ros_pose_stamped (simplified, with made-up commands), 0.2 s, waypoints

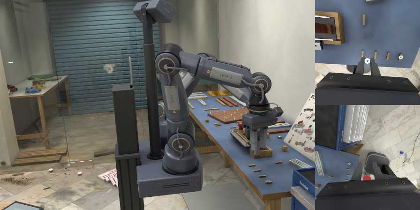R 299 -397 1088, 1 0 -100, -94 -34 -1, 30. L 416 -125 943, 0 0 -100, -3 -100 0, 17. Base. Camera -147 -1337 1499, 10 97 -24, 99 -12 -6
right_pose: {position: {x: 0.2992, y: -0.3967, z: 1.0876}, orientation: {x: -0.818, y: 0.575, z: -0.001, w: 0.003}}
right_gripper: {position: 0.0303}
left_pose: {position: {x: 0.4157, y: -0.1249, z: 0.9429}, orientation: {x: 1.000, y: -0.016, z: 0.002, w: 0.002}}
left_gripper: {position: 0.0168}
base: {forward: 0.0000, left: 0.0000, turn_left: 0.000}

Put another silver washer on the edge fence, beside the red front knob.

right_pose: {position: {x: 0.2994, y: -0.3969, z: 1.0876}, orientation: {x: -0.818, y: 0.575, z: -0.002, w: 0.002}}
left_pose: {position: {x: 0.4217, y: -0.0621, z: 0.9552}, orientation: {x: 1.000, y: -0.029, z: 0.001, w: 0.002}}
left_gripper: {position: 0.0005}
base: {forward: 0.0001, left: 0.0000, turn_left: 0.000}
